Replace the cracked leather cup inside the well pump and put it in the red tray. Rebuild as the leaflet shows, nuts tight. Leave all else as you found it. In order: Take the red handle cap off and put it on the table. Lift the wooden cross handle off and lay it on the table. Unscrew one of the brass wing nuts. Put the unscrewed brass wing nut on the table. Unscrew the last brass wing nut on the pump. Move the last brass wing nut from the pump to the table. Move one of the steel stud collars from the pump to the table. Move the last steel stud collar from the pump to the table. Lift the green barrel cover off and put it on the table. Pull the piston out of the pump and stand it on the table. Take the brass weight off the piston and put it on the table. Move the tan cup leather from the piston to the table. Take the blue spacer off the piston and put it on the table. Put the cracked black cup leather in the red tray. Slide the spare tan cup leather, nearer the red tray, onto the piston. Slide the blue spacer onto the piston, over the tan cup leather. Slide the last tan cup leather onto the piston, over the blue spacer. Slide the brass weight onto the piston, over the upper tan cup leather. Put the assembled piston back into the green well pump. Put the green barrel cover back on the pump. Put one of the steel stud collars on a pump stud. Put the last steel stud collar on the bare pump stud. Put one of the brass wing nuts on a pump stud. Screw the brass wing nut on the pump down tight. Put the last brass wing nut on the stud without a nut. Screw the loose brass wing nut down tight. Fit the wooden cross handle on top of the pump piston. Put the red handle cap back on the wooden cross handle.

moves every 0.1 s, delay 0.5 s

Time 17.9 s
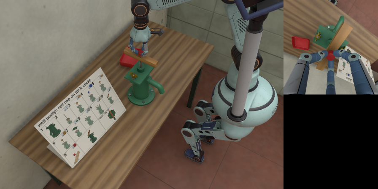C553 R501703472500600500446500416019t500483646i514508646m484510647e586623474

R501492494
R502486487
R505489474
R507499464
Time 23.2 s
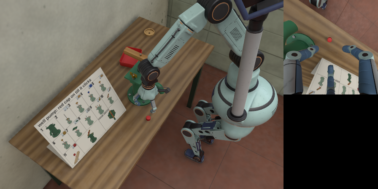C553 R509746428499600500446500416072t500456647i538522647m462522647e573631459

R490458525
R491463532
R493472539
R494480545
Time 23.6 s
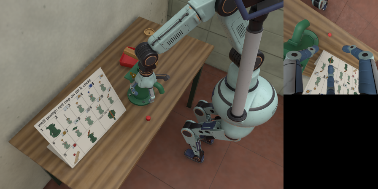C553 R506724429500600500447500415072t500456647i538522647m462522647e579627462

R495488548
R496493549
R498498541
R499501532
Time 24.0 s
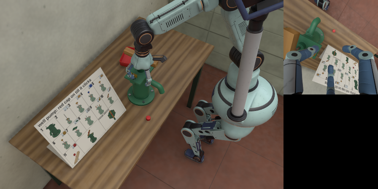C553 R502706441500600500447500415072t500456647i538522647m462522647e583624467

R500502521
R500501512
R500501505
hold
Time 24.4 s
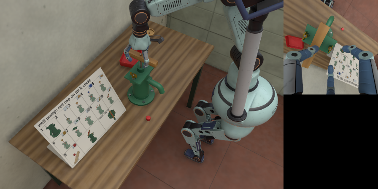C553 R500701463500600499447499415072t500456647i538522647m462522647e585624472

R500500500
hold
hold
hold
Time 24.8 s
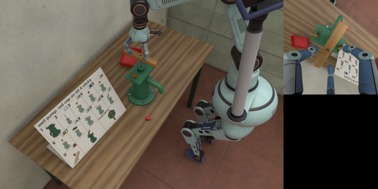C553 R500702470500600500447500415072t500456647i538522647m462522647e585624474

R500506500t500512500i490494500m510494500
R500513500
R500518501500501500500t500512500i489494500m511494500
R500519501t500512500i489494500m511494500
R500515500t500503499i496498499m504498499
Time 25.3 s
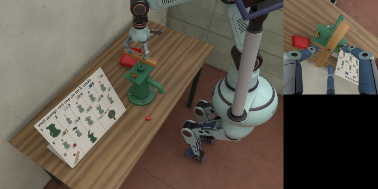C553 R500702470500600500447500415071t500456647i537522647m462522647e585624474

R500510499t500508498i491494497m509495497
R500505500t500512496i487491494m513492494
Rt500514495i486491494m514491494
Ri487491494m513491494
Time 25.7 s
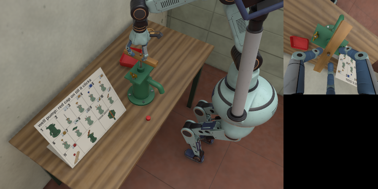C553 R500709470500600500446500416043t500471647i526515647m474515647e584624474

Rt500514495i491491495m509491495
Ri493490496m507491496
Rt500513495i495490496m505490496
hold
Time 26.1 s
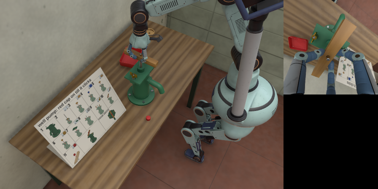C553 R500711470500600500446500416029t500474646i516513644m483513644e583625474

hold
hold
Ri496489496m504489497
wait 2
R500489500
R500477500
R502468503i497489496m503489496
R504466508
R510471522
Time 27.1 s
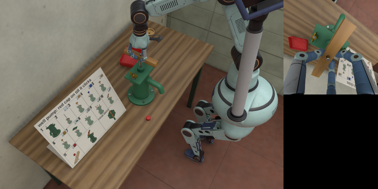C553 R500711470500600500446500416027t500474646i515512644m485512644e583625474

R516478535t500515494i498489497m502489497
R521492543
R523502546
R523510547500500499500
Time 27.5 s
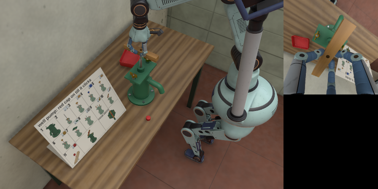C553 R501697473499600500446500416027t500472647i515511644m485511644e586623474

R522516546t500516494i499490498m501489498
R522520544
R522522543
R521524543t500515495i491493495m508494495
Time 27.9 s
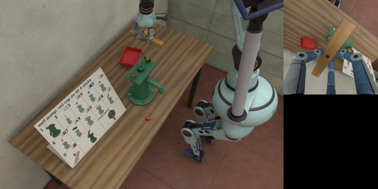C553 R509694489499600500446499416027t500472647i515511644m485511644e595620478

R520526542
R520527541
R521528540
R520529540
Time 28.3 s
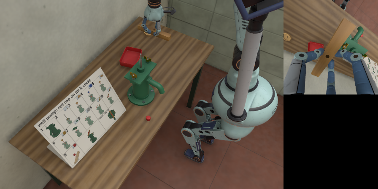C553 R519703509500600499446500416028t500472647i515511644m484511644e598619481

R519530539
R519532539500500500500i495492496
R520532538
R519532538
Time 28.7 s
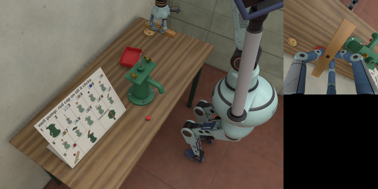C553 R528715527500600500446500416026t500473647i513512644m487512643e597621485

R519533538
R518534538
R518533536
R518534536
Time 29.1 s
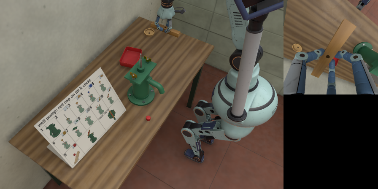C553 R538730546500600499446499416025t500473647i513512643m487512643e592625493

R518535536
R518536536
R517535535
R517536534
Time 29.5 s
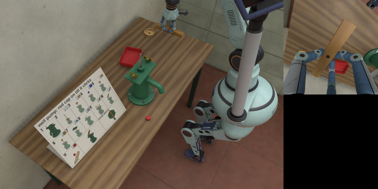C553 R545744561500600499446499416025t500473647i513512643m487512643e588631505

R517537533
R517538533
R515537531
R512533523
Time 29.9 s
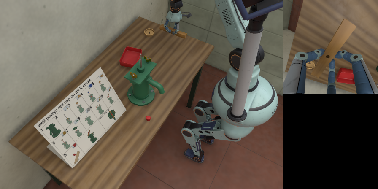C553 R554761579500600499446499416025t500473647i513512643m487512643e586642519

R507527514
R503519506
R501513501
R499506500
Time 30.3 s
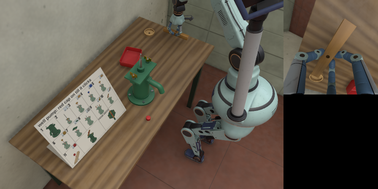C553 R560776591500600499446499416025t500473647i513512643m487512643e586655533

hold
hold
Ri494493496m505493497
Rt500508496i499496498m500496499
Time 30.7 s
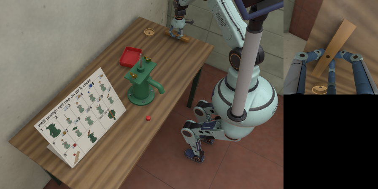C553 R562785595500600500446500416025t500473647i513512643m487512643e586662538

Rt500499499i509502502m491502502
Rt500492500i516506503m484506503
Rt500492500i517506503m483506503
Rt500493501i513504502m486504502
Rt500497500i505501501m495501501
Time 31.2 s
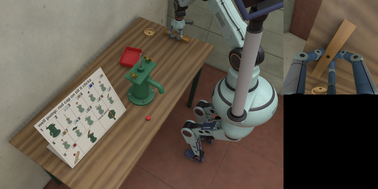C553 R562785595500600500446500416026t500473646i513513643m487513643e585662538

hold
R500498500
R500489500t500501500
R500478499
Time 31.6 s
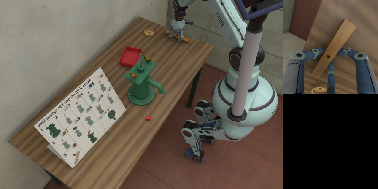C553 R562785595500600500446500416053t500465646i529518646m471518646e585663538

R497467492
R493459484
R489456477
R487458472
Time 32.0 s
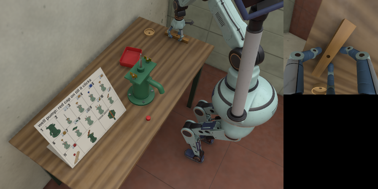C553 R562783595500600500446500416055t500464646i531518647m469518647e586661537

R486460469
R485462467
R484464466
R483466465
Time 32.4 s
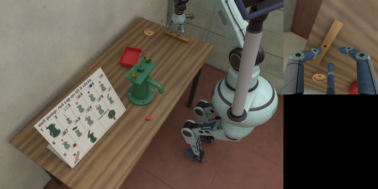C553 R559767589500600500446500416054t500465646i531518647m469518647e587649528

R483468464
R483469463
R482469462
R482471461
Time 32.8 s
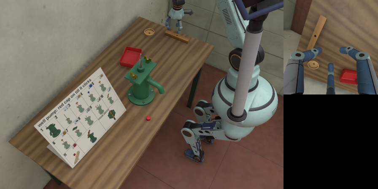C553 R551748572500600501446501416054t500465646i531518647m469518647e588636514

R481473460
R480475460
R479476458
R480479457
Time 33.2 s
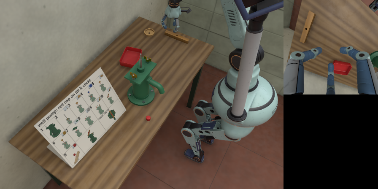C553 R545736558500600501446501416054t500465646i531518647m469518647e591628501

R480481457
R479483456
R478486455
R478489454
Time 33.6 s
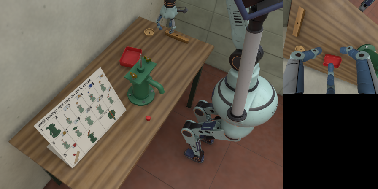C553 R536724540500600500446500416054t500465646i531518647m469518647e595623490

R477493454
R477497454
R477503454
R478508455
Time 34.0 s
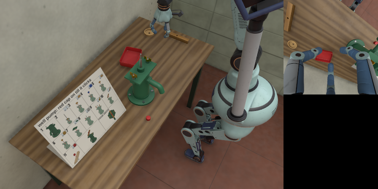C553 R527717520500600500446500416054t500465646i531518647m469518647e597620483

R482512463
R486513472500499501500
R491511482
R495508489
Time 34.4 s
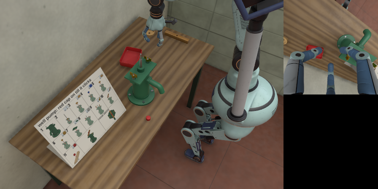C553 R517715500500600500446500416054t500465646i531518647m469518647e594621480

hold
R499501499
hold
hold
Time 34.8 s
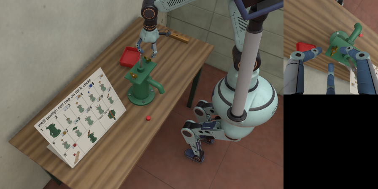C553 R511720487500600501447500415054t500465646i531518647m469518647e589622478

hold
R507501496t500502500i496497499m504498499
R513503491t500513496i482490494m517490494
R514506489t500503500i495497499m505497499
R513509490t500514495i483490493m517490493
R509511493t500496502i506504503m494503503
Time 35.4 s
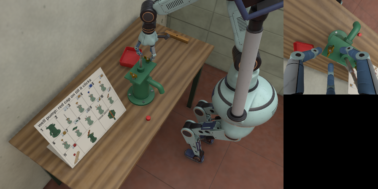C553 R510721485500600500447500415054t500465646i531518647m469518647e588623478

R504512497i507504503
R505508501
R508503503
R509500503
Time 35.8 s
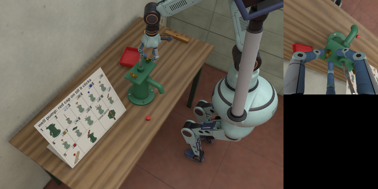C553 R515723482500600500447500416034t500473645i521512644m479512644e592621477

R508500503
R506500504
R505500505
R504500506m502498500
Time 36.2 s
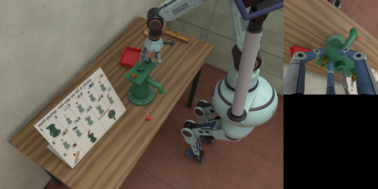C553 R518727481500600500447500416044t500470646i526515647m474515646e593621477

R503500507
Rm502497499
hold
Rm500496499
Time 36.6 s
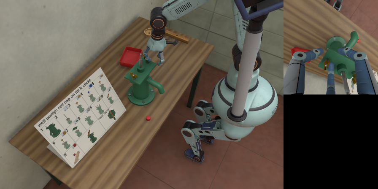C553 R521727482499600500447500415046t500469646i526515647m472517647e595620477

hold
R501499502
R502498509m499497500
R500496516
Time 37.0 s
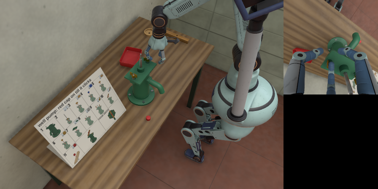C553 R522727484499600500447500415045t500469646i526515647m474517647e596620477

R486497517m498497500
R473500512
R472501493m497499501
R481500475m496500501
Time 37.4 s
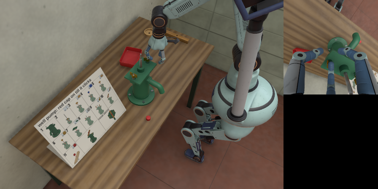C553 R522727485500600500447500415044t500469646i526515647m475516646e596620478

R503500470m497502502
R522499476m497503501
R531499497m499503501
R527500518m502502500
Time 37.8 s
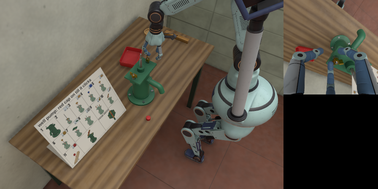C553 R515726490500600500447500416043t500469646i526515647m475512645e589622479

R508500529m504501499
R488500529m504500499
R473500513m502499499
R468500494m500499500
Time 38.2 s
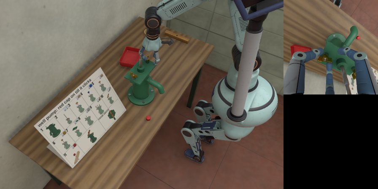C553 R518726480499600500447500415047t500469646i526515647m469513647e595620477

R481500476m498500501
R502500468
R521500477
R532500495m500502500
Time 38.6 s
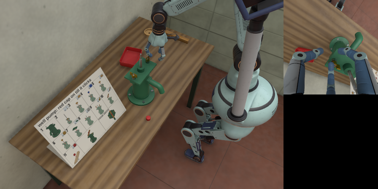C553 R519726491499600500447499415044t500469646i526515647m475516646e592621479

R525499517m501502500
R511499531m502500499
R488500528
R471500515m501497500
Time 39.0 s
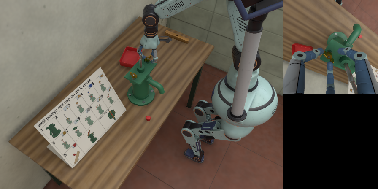C553 R514726481500600500447500415045t500469646i526515647m472514647e592621477

R470501493m499497500
R480501475m497499501
R502500470m497501501
R521499475m497503501
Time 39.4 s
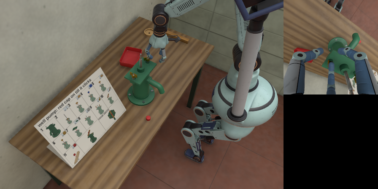C553 R522725489499600500447499415045t500469646i526515647m474518647e595620478

R531499496
R528499517m502502500
R509500529
R489500530m503498499
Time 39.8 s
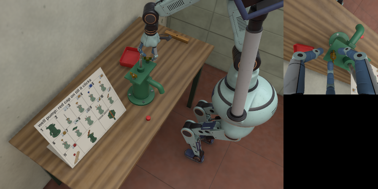C553 R512726484500600500447500415044t500469646i526515647m474512646e589622477

R473500514
R468501494m499498500
R481501476m497499501
R500500468m497501501
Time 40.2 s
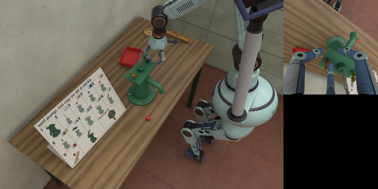C553 R523725485499600500447500415047t500469646i526515647m472518647e597619478

R521499478m498502501
R533499495
R526499516m500501500
R510500530
